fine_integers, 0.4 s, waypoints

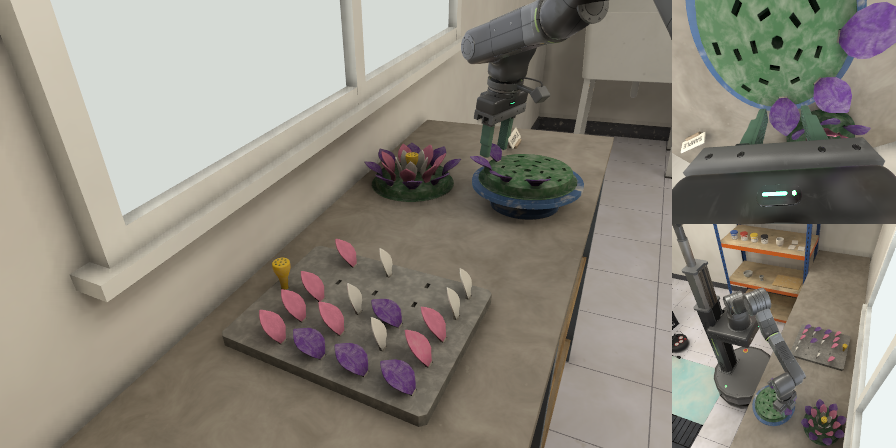R 550 -494 106, 10 -4 -99, 39 92 0, 48. Base. Camera 302 566 547, 46 -73 -50, -87 -49 -8
55036,-49409,10648,5979,29801,-250,4776,0,0,0

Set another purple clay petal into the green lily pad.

55108,-46850,15201,5856,29831,-230,4776,7,-2,3
